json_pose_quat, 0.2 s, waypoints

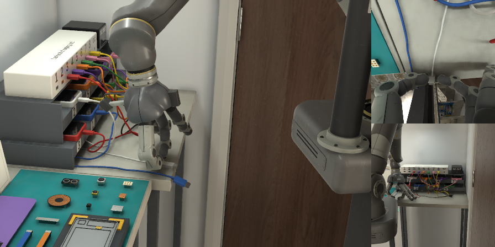R 146 454 863, -4 -22 -98, 92 -39 5, 18, tips 0 -22 157, 30 122 159, 0 20 160, -30 122 160. Base. Camera -944 607 1415, 90 -17 -39, -17 -99 4
{"arm": {"position": [0.146, 0.454, 0.863], "rotation": [0.081, 0.830, 0.547, -0.077], "gripper": 0.018, "thumb": [0.000, -0.022, 0.157], "index": [0.030, 0.122, 0.159], "middle": [0.000, 0.020, 0.160], "ring": [-0.030, 0.122, 0.160]}, "base": [0.000, 0.000, 0.000]}

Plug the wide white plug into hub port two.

{"arm": {"position": [0.147, 0.455, 0.857], "rotation": [0.080, 0.830, 0.547, -0.075], "thumb": [0.000, -0.022, 0.158], "index": [0.030, 0.126, 0.156], "ring": [-0.030, 0.126, 0.156]}}
